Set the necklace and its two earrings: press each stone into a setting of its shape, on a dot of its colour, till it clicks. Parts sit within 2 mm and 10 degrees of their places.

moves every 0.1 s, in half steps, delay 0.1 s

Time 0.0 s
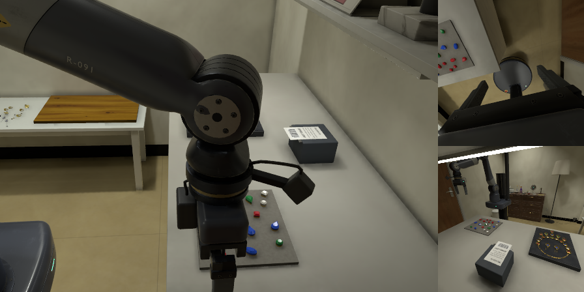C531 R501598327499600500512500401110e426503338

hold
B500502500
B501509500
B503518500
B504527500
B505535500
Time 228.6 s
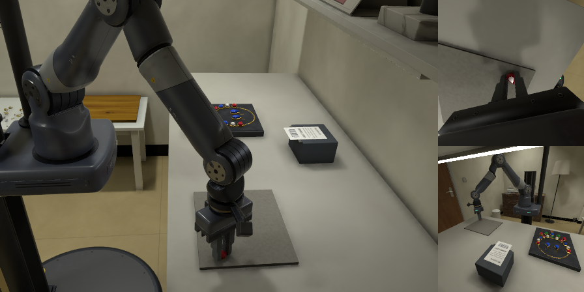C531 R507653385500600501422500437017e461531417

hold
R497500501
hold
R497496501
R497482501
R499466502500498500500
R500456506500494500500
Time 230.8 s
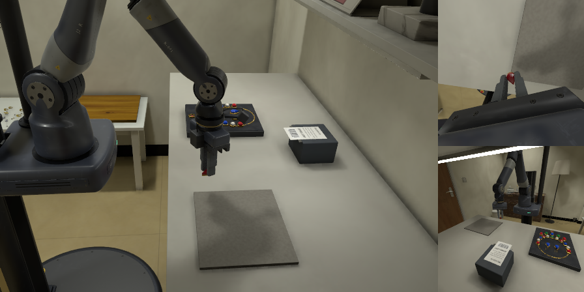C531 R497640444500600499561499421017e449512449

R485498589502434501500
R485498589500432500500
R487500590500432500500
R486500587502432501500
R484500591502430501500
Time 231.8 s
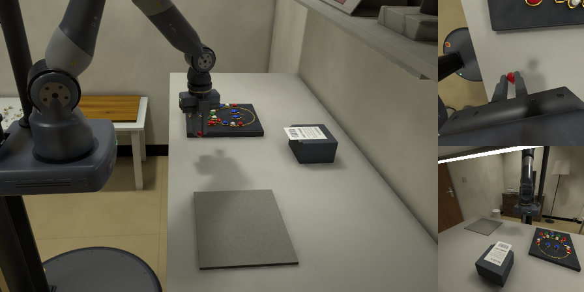C531 R490640493500600499592500539017e445511473

R485498589502432501500
R485500589500432500500
R485498589501432498500
R487498590503432499500
R485502589502430501500
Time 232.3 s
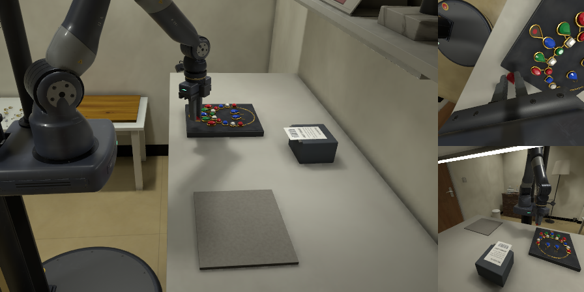C531 R486640518501600499549500587017e444514485

R486506585500432500500
R488508575500442500500
R489512563502452501500
R492512540502468501500
R495508524501480498500
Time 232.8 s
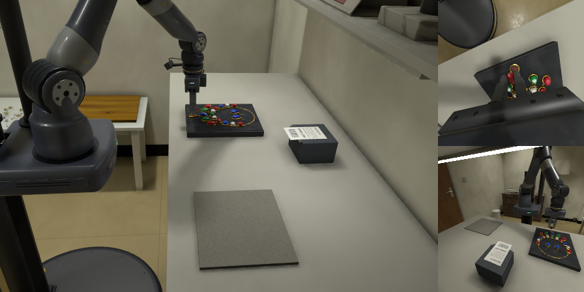C531 R483643539500600500496500600017e444520497

R496502509501492498500
hold
R501500498502500501500
hold
R499498497500500500500
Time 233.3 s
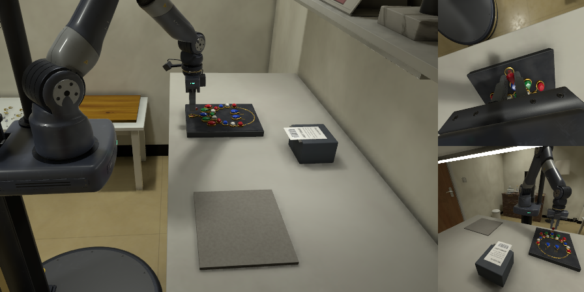C531 R482643541501600501490500600017e444521499

hold
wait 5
R502498496
hold
hold
hold
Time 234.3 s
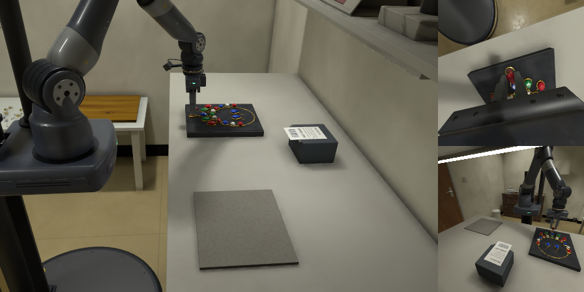C531 R482643541501600500490500600017e444521499

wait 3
R495510496499500502500
R494522493
R498520495499500502500
R499512497
R499508497
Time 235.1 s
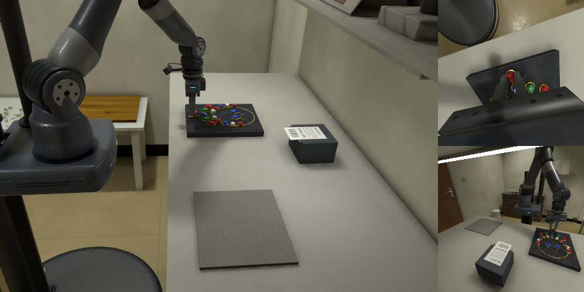C531 R482647540500600500490500600017e445523500

hold
R499504497
R499504497
R499508497
R499512497
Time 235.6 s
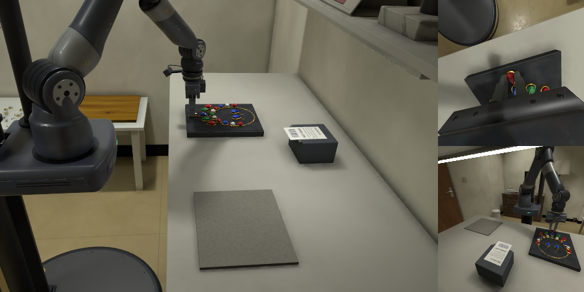C531 R482648540500600500490500600017e446523501

R499516497
R499520497
R499512497
R499506497
R499500497
R499494497
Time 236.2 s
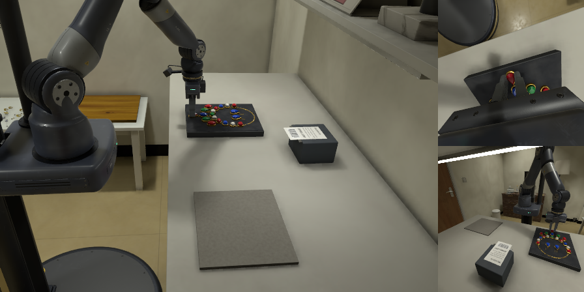C531 R482649540500600500490500600017e446524501

hold
hold
R499496497
R499498497
hold
hold
R499498497500500500510
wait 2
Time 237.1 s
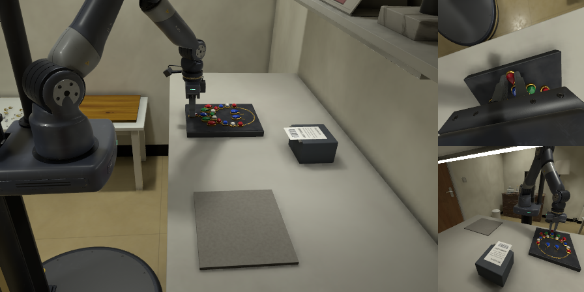C531 R482649540500600500490500600020e446524501

hold
hold
hold
R499484497
R499466497500500500513
R496442494
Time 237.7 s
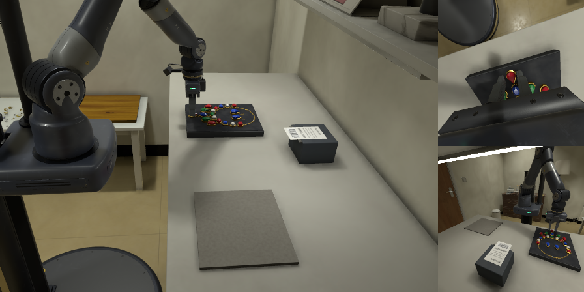C531 R482646540500600500490500600028e446523501

R491424490
R485412485
R482406480
R482418480
R484438481
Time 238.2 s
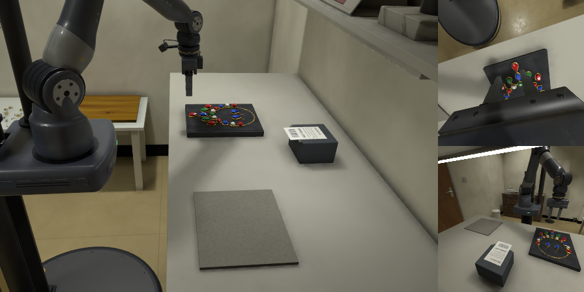C531 R479625537500600500490500600040e436512490

R488460487
R493480491
R497492497
hold
hold
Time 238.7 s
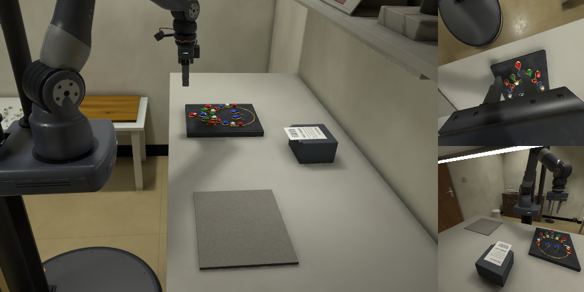C531 R477617535500600500490500600040e431508484

hold
hold
hold
hold
hold
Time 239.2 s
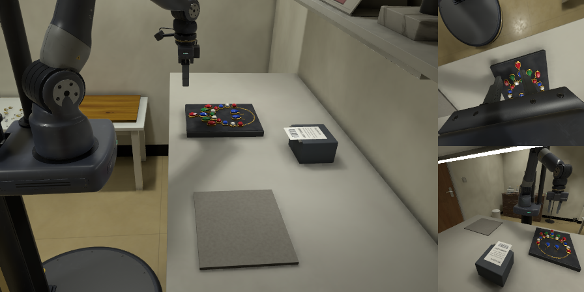C531 R477617535499600500490500600040e431508484

hold
hold
hold
hold
hold
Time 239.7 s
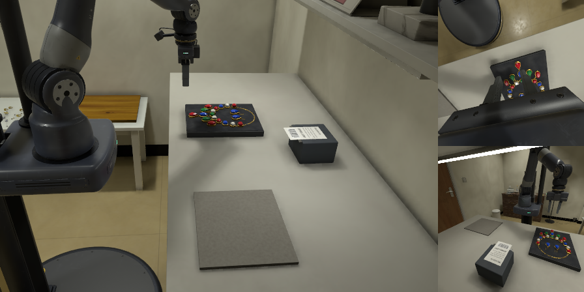C531 R477617535499600500490500600040e431508484

done
